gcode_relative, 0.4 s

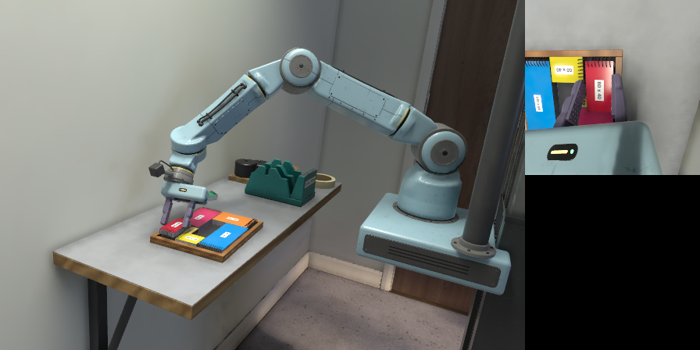R 571 437 840, -15 59 -79, 96 26 1, 40. Camera 1 1165 1229, 41 -87 -28, -89 -45 9

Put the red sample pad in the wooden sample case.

G91 G1 X0.2 Y-0.1 Z-4.9 A0.0 B0.0 C0.0 S30.6
